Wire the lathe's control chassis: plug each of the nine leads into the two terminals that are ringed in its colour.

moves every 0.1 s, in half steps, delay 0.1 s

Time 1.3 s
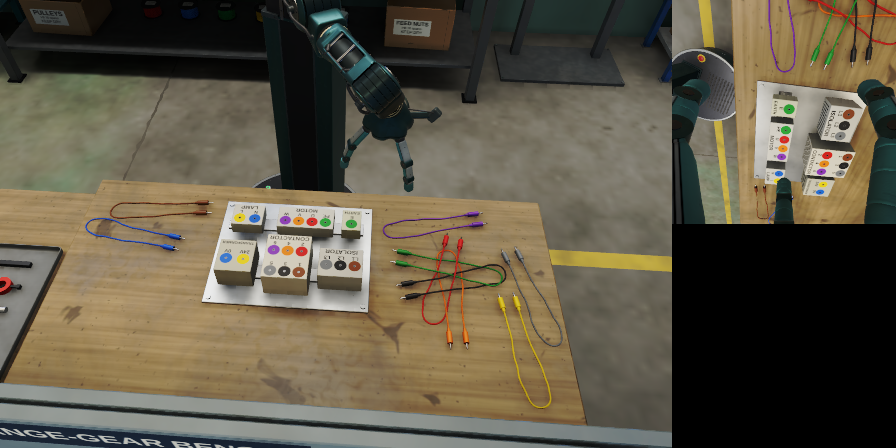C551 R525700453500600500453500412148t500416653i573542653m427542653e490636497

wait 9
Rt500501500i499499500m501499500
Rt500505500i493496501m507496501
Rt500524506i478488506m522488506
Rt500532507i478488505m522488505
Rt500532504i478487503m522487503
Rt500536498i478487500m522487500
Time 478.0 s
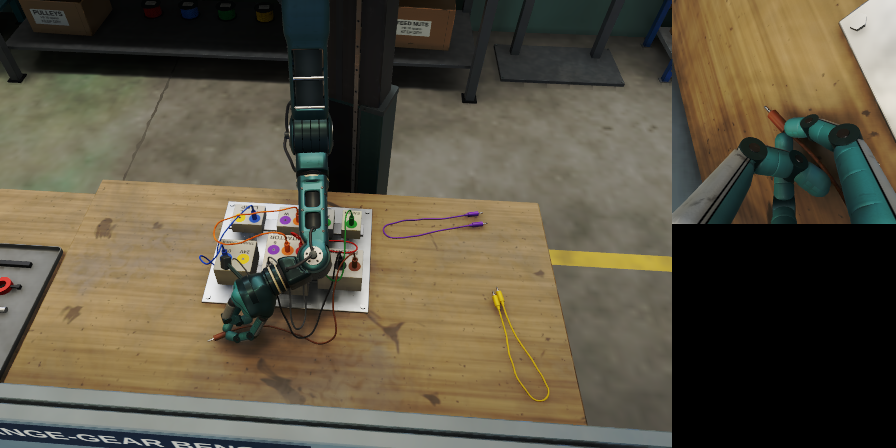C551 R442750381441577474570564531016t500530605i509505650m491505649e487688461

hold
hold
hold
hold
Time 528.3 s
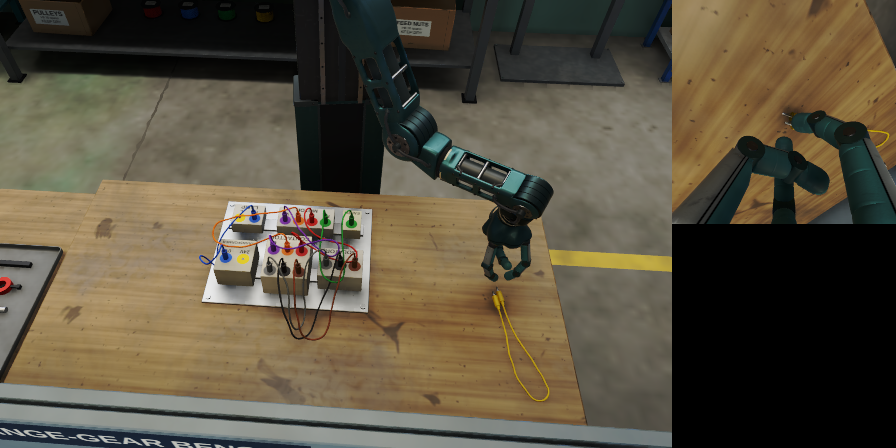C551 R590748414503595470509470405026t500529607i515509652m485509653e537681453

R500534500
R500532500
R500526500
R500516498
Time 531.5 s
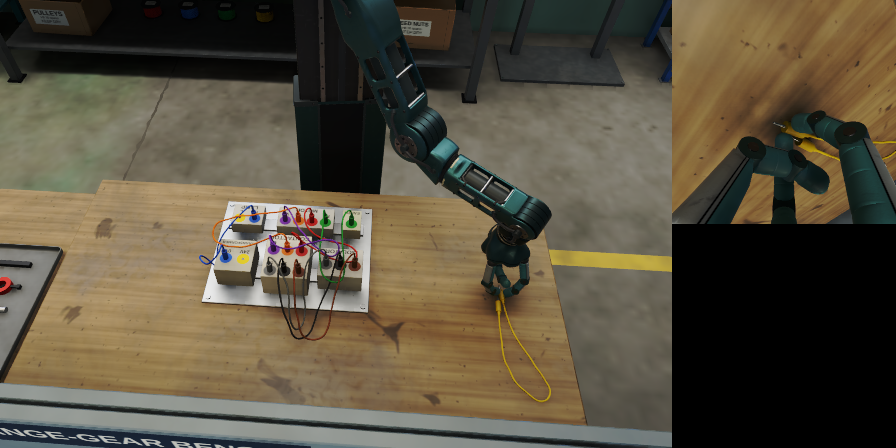C551 R590756408503595469509469405020t500529607i513508652m491505648e540678448

Ri482490488m518490487
Ri483490488
Rt500500499
Rt500500498
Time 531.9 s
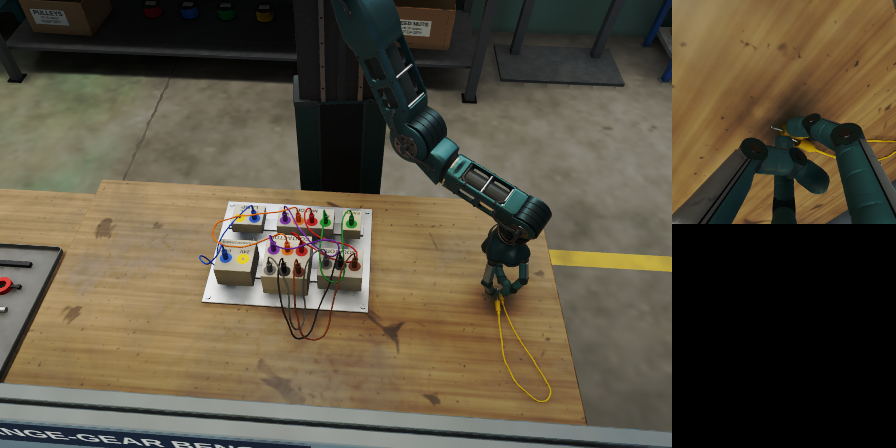C551 R590756408503595469509469405019t500529607i510506650m489506650e540678448

hold
hold
R500490502
R500478506
R500468506
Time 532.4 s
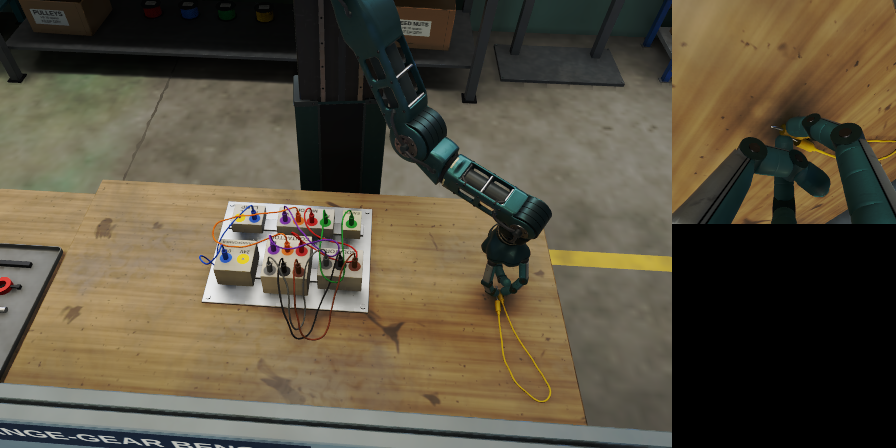C551 R590755408503595469509469405019t500529605i510506650m489506650e540678449

R498466506
R500476504
hold
hold
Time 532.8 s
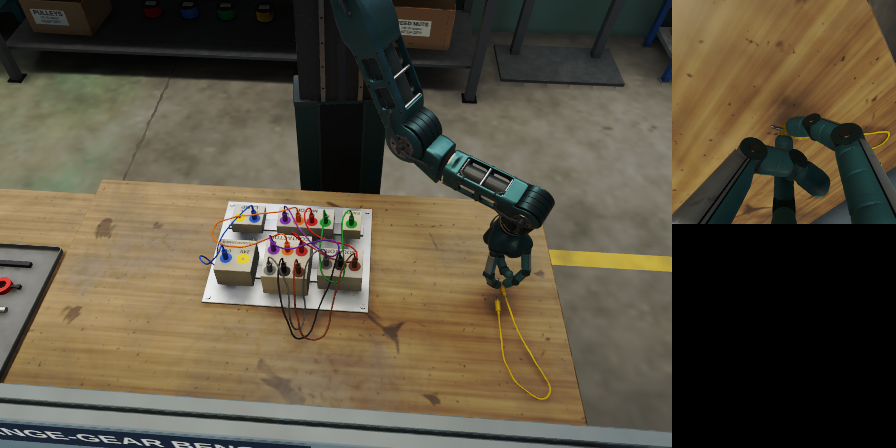C551 R590749409503595469509469405019t500529605i510506650m489506650e538679450

hold
R500500500
R498500500
R490498501498500498500
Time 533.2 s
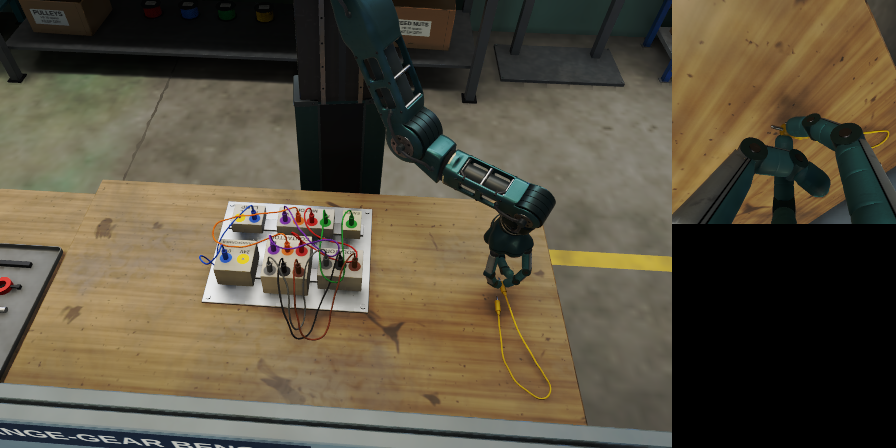C551 R590749409503595469509469405019t500529605i510506650m489506650e538679450

R482494497494500494500
R463488490485496491500
R445484482479488487500
R428484467475468488500
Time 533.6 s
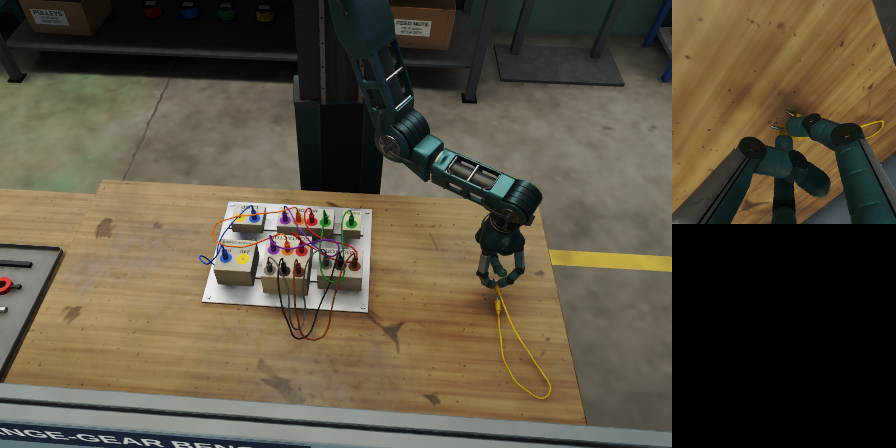C551 R585747408508592463510462408019t500529605i510506650m489506650e533682454

R420488449473450492500
R420492437478440502500
R423496431485436509500
R423498429491436515500
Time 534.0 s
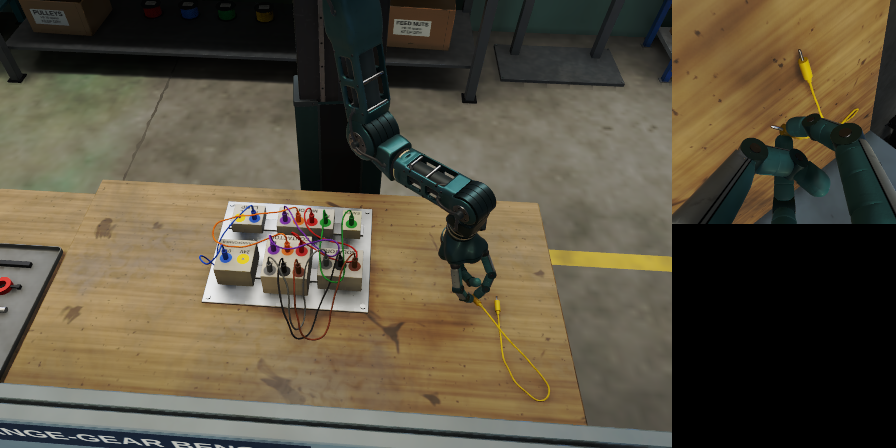C551 R569744397527585455539448424019t500529605i510506650m489506650e519687460

R421498429493440519500
R415498432495442520500
R412498438498442522500
R408498442498442524500
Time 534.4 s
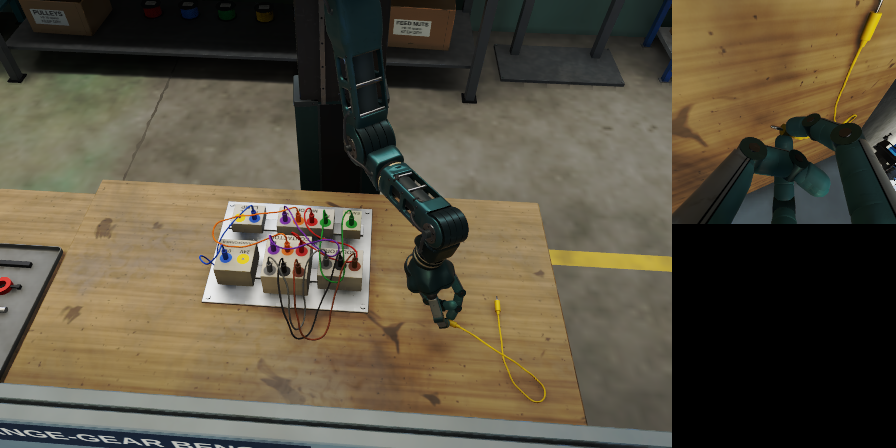C551 R552744382535587466573452451019t500529605i510506650m489506650e517686454

R408498446500444526500
R406500450504450526500
R405498454506454526500
R403498461508458524500
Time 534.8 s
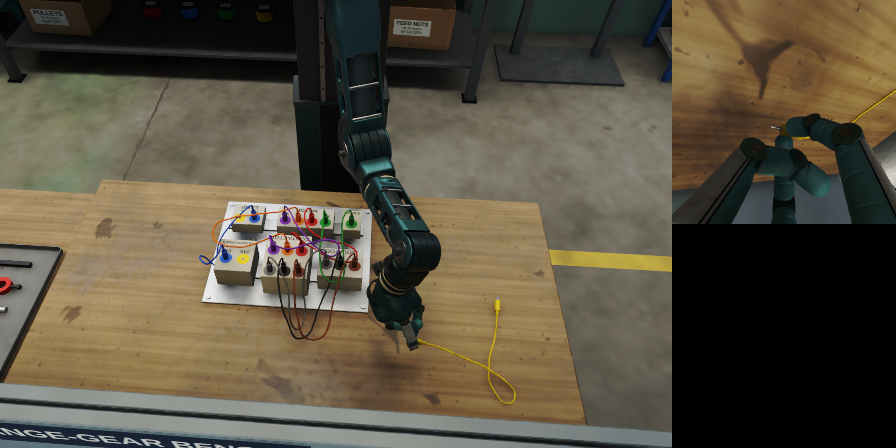C551 R532744372530593480593467483019t500529605i510506650m489506650e514684445

R399500465509462519500
R398500475509466513500
R397502483509468509500
R395502491507470508500
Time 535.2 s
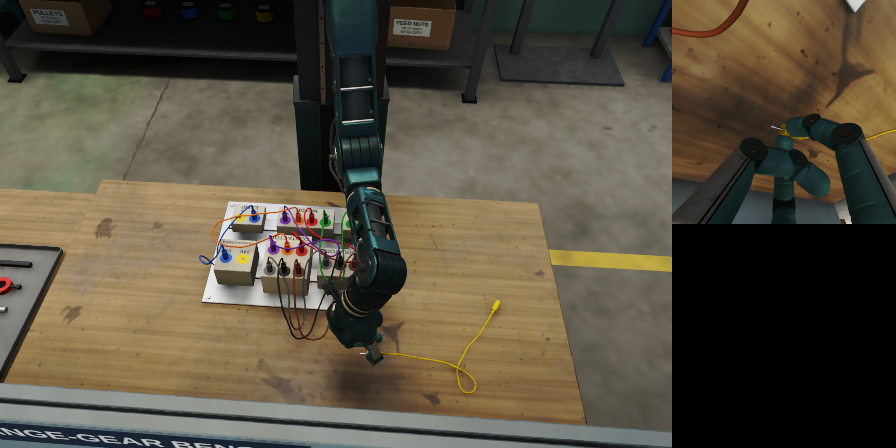C551 R511744365522597493597478508019t500529605i510506650m489506650e510680437

R394502499506472506500
R394504507506474504500
R395506513504474502500
R395510515504472502500
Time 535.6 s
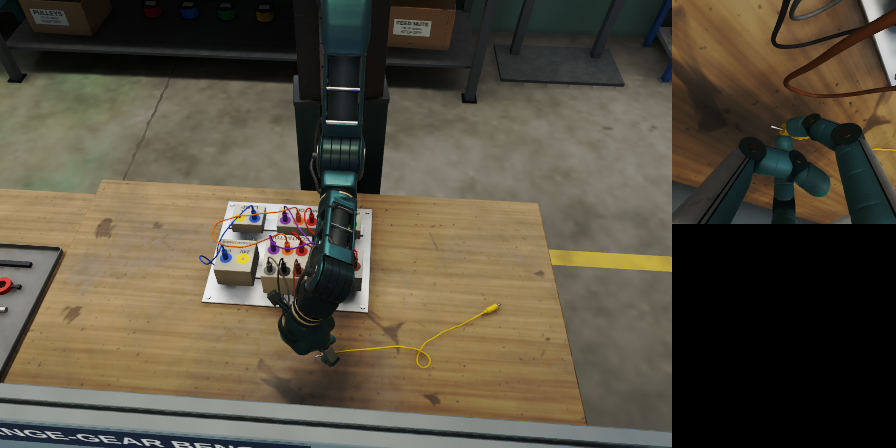C551 R488745366520598502594480526019t500529605i510506650m489506650e502679434

R397512515504470502500
R397518513502470502500
R401524511502474500500
R412530506502482500500
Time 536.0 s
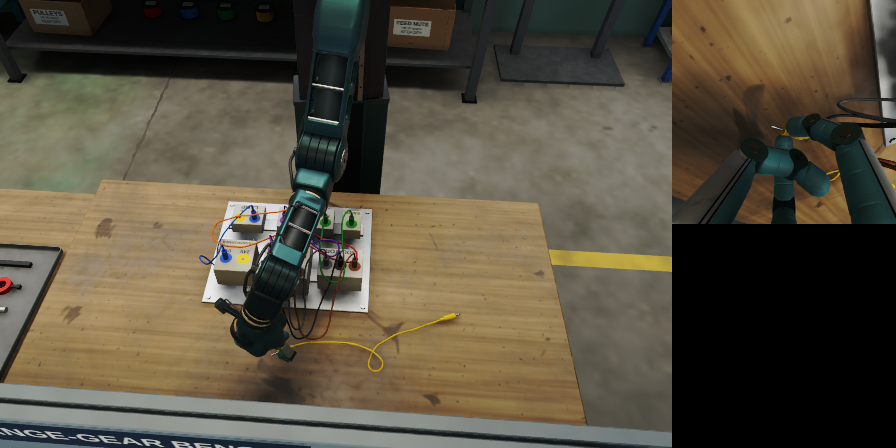C551 R466748368518598509587480545019t500529605i510506650m489506650e493678433

R426532501500490502500
R452526499500496502500
R476518498
R492508497
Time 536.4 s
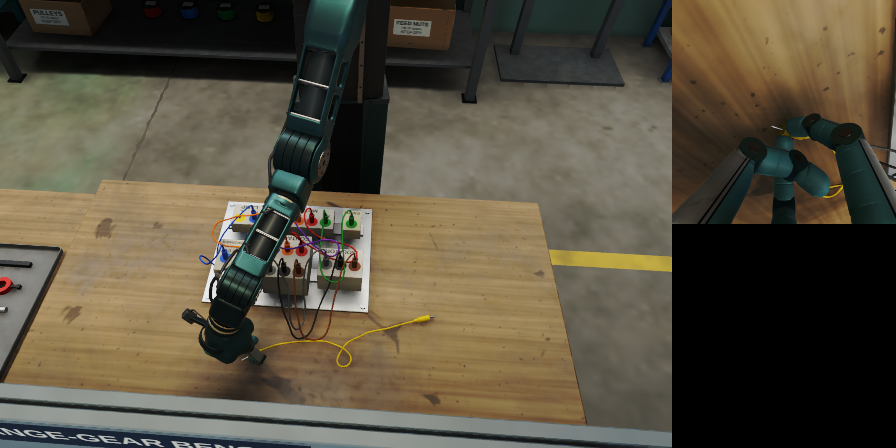C551 R453754369518598511584479550019t500529605i510506650m489506650e484672428

hold
hold
hold
hold
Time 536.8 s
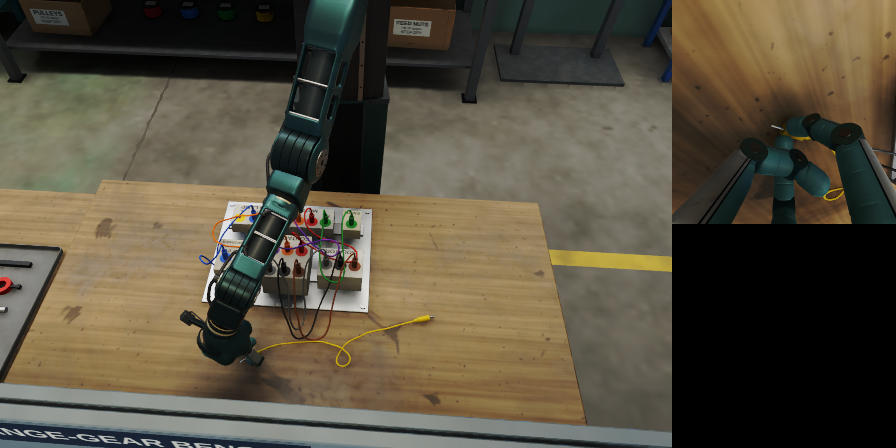C551 R452755368518598511584479550019t500529605i510506650m489506650e483671427

hold
hold
hold
hold
Rt500500501i503502498m498501498
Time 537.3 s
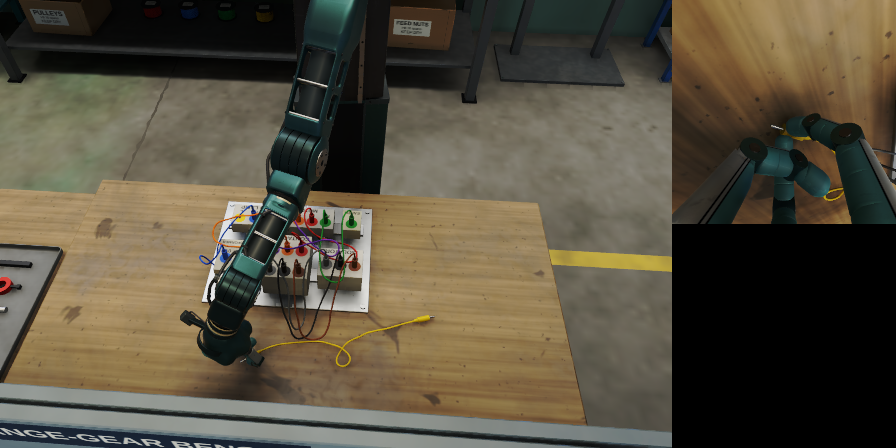C551 R452755368517598511584479550019t500529605i510506650m490506650e483671427

Rt500500502i509505499m491505499
Ri509505499m491505499
Ri508505501m491505501
Ri501501503m499501503
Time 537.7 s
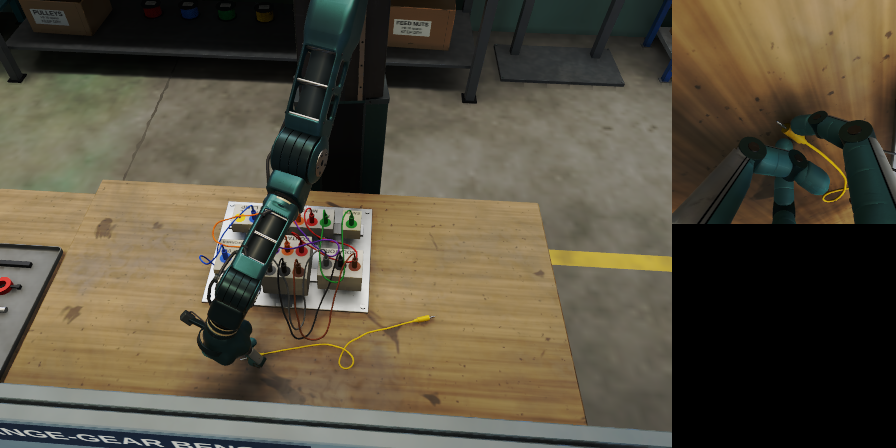C551 R452755368518598511584479550028t500529607i516509648m484509648e483671427

Rt500500498i498499503m502499503
Ri496498503m504498503
hold
hold
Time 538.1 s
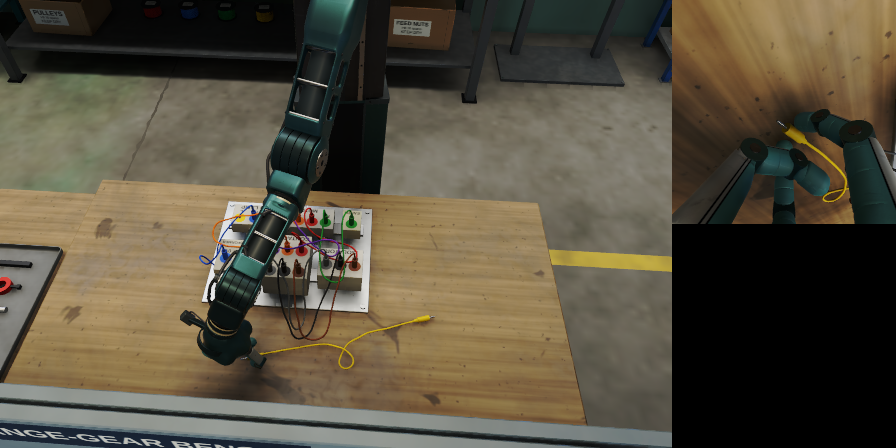C551 R452755368518598511584479550030t500529605i517510652m482510652e483671427

R498484500
R498466498500500502500t500500501
R502440500505504512500t500500502
R512422503508508526500
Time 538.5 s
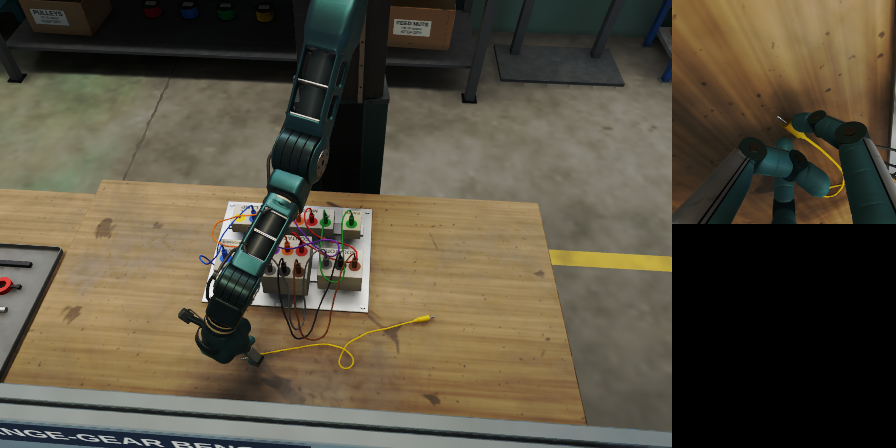C551 R452751368517598511584480550027t500529605i516509653m484509653e484672428

R529430510503514546500
R545450517494516565500
R552464521479512572500
R547470519465506569500
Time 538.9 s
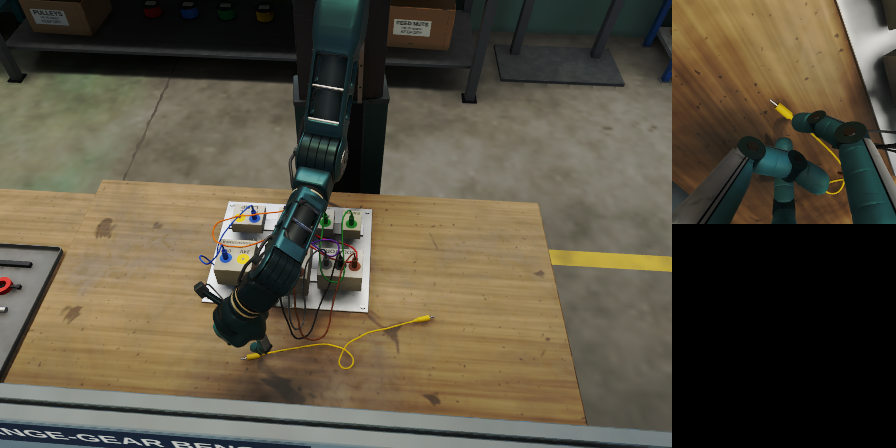C551 R456738370488599511590506542027t500529607i516509653m484509652e495679435

R548482523454496563500
R546498523454490555500
R529540516466490536500
R508576503483492517500
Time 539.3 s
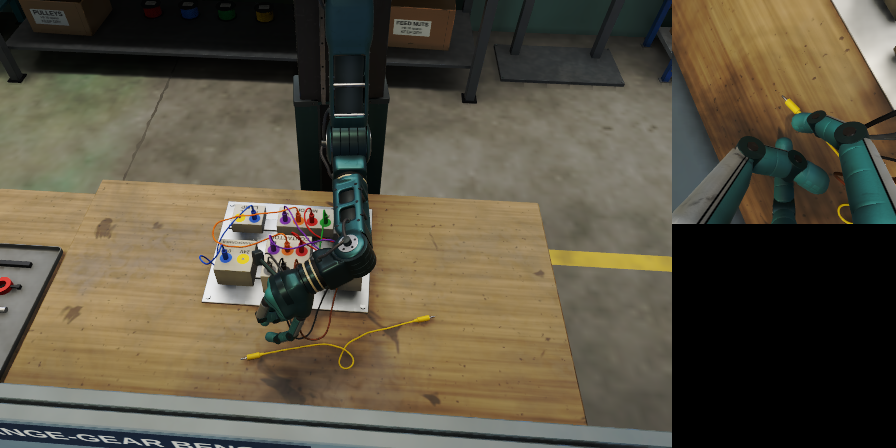C551 R465733374446583483576556532027t500529607i516509653m484509653e506687455

R494576494
R492550495
R494524496
hold
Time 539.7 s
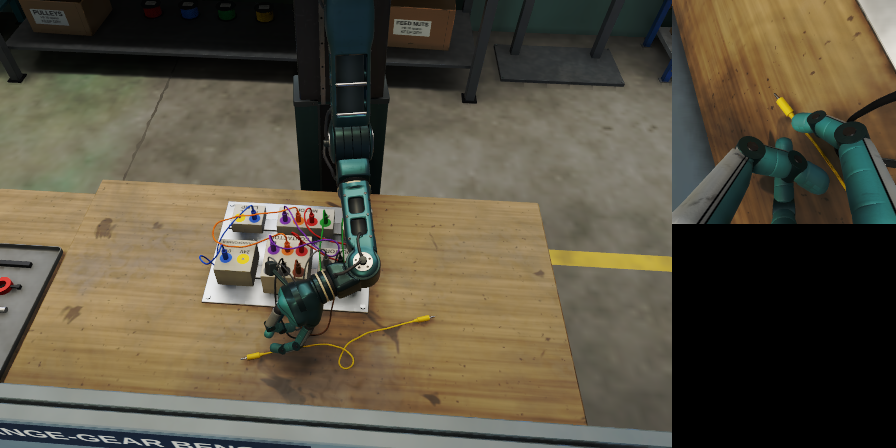C551 R465746373441577475570564530027t500529607i516509653m484509653e507687454

hold
hold
hold
hold
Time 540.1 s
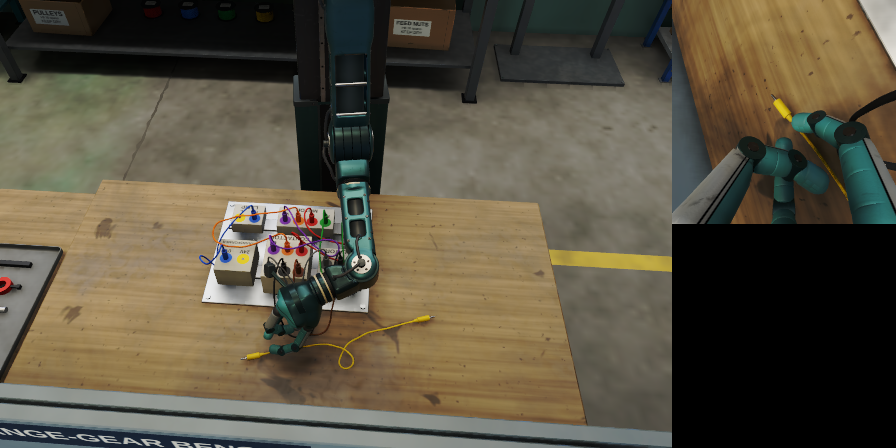C551 R465747374441577475571564530027t500529607i516509653m484509653e507687453

hold
hold
hold
hold
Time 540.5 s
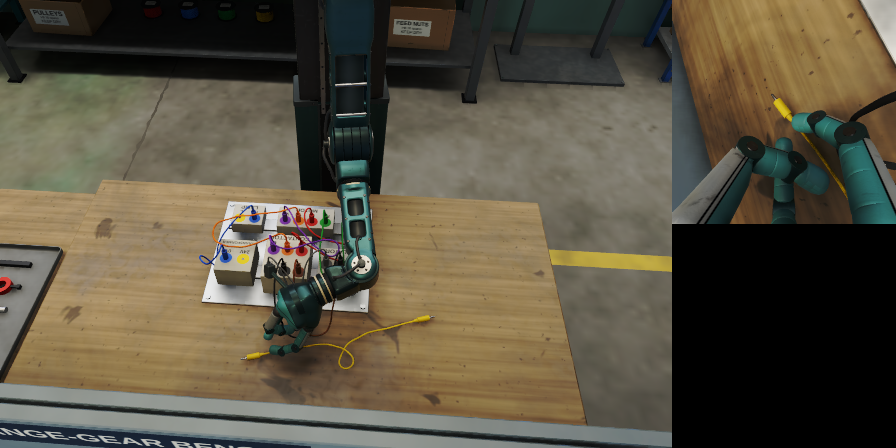C551 R465747374441577475571564530027t500529607i516509653m484509653e507687453

hold
hold
hold
hold
R492510495500512494500
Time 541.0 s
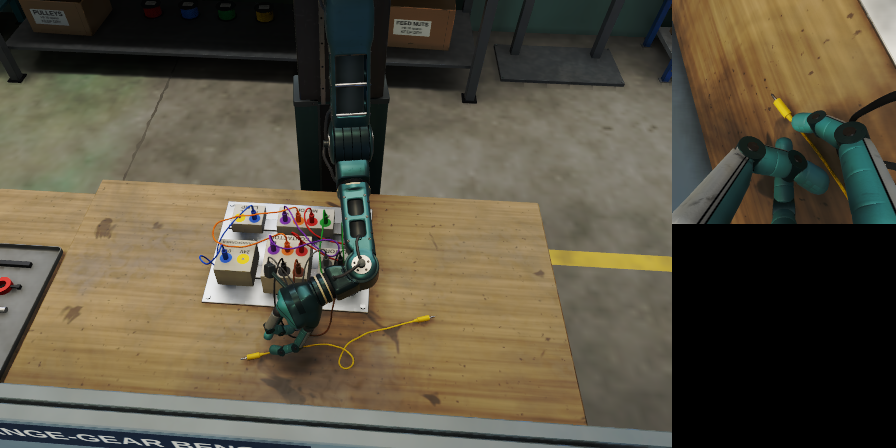C551 R465747374441577475571564530027t500529607i516509653m484509653e507687453

R483520487501522490500
R479524483503524490500
R481526487503518492500
R487524491502510494500
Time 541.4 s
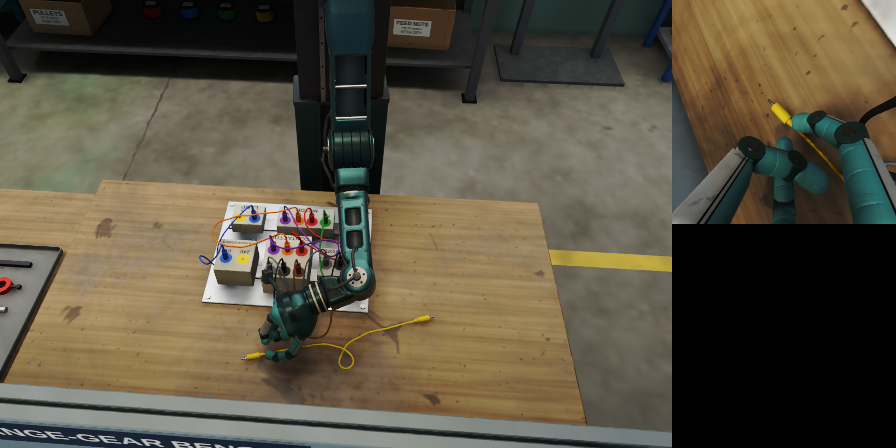C551 R462751372443580483577560522027t500529607i516509653m484509653e507684444

R492520497
R496514500
R498510502
R498510502i502501501
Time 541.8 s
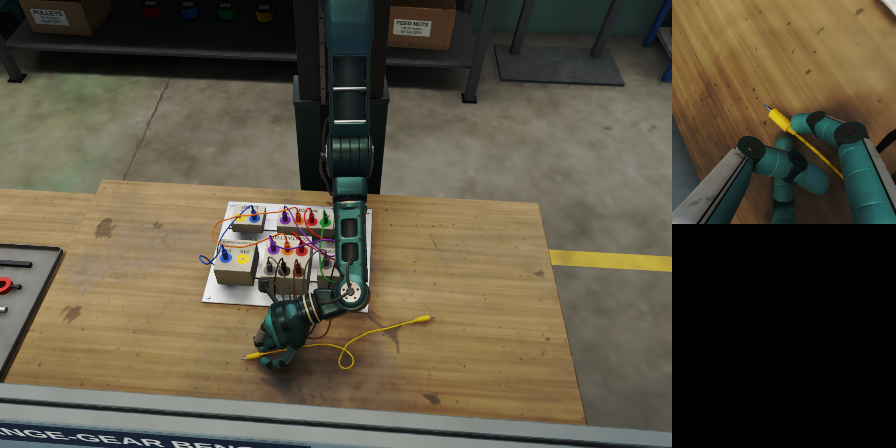C551 R460754370444581486579558519026t500529607i515508652m485509652e506680437

Ri503502502m498501502
R498510502i504502503
Ri505503504m496502503
Ri506504504m495503504
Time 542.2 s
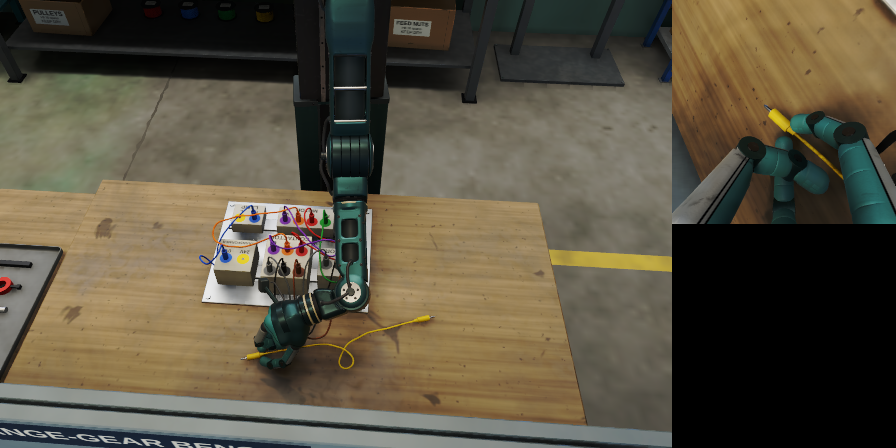C551 R460754370444581486579558519024t500529607i514508652m486508652e506680436

R498508502
R498506502
hold
hold
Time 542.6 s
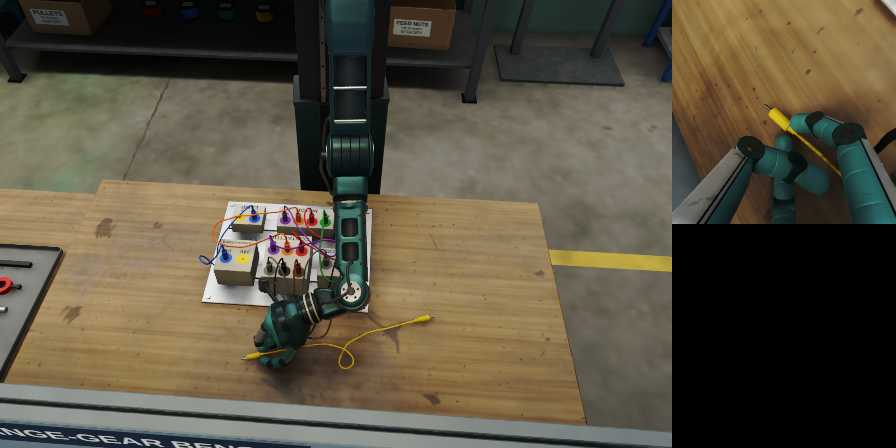C551 R460754370444582485579558519024t500529607i514508653m486508653e506681437

Ri493496499m508496498
Ri488493493m512493493
hold
Ri493496495
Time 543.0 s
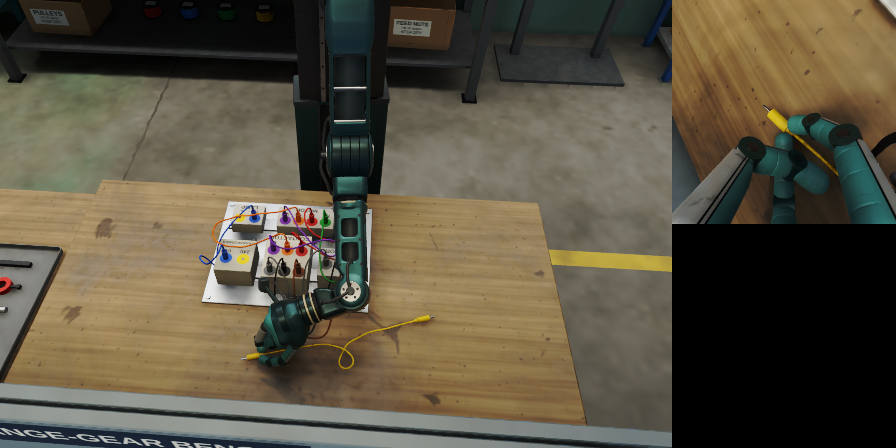C551 R460755371444582486579558519017t500529607i510506652m491505652e506681437

Rm506497497
Ri494497497
Rt500500497
Rt500499497
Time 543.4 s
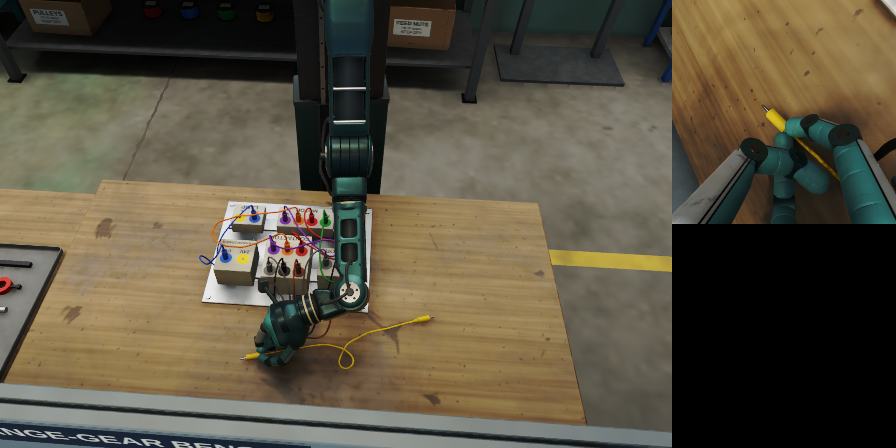C551 R460755371444582486579558519016t500529607i509505650m492505651e506681437

Rt500499497i493496496
hold
hold
R498504500t500501502
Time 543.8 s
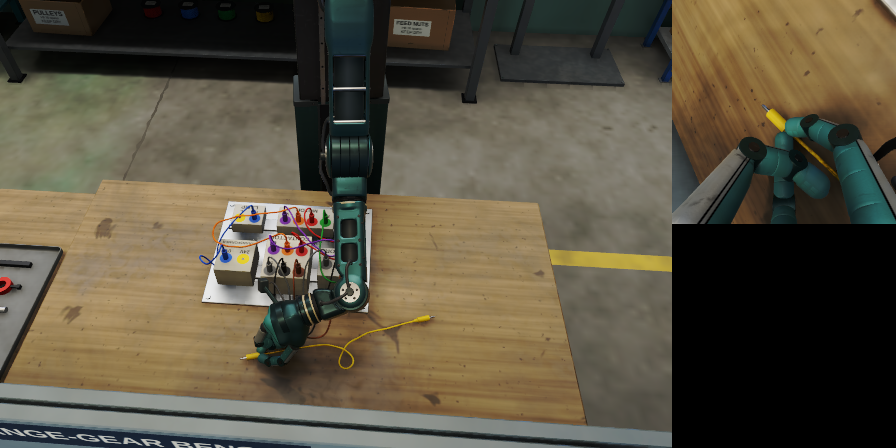C551 R460755371444582486579558519015t500528603i509505650m492505651e506681437

R498508500t500501503
Rt500501503
R498504500
R500490500
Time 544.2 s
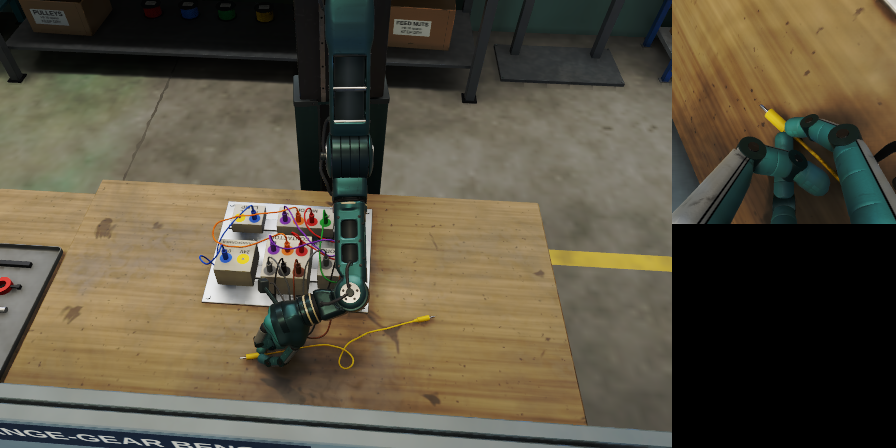C551 R460755371444581485579558519016t500529606i509505650m492505650e506680436

R500476500t500500498
R500464500i493496496
R500464502i492496496
R500476502i492495495
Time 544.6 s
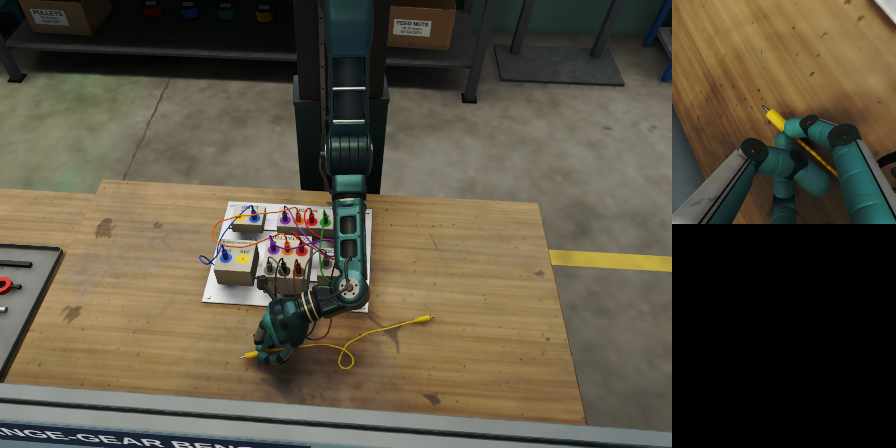C551 R460751371444582486579558519014t500530605i508504650m493504650e506682440

Rt500500501m505497497
hold
Rt500500502
hold
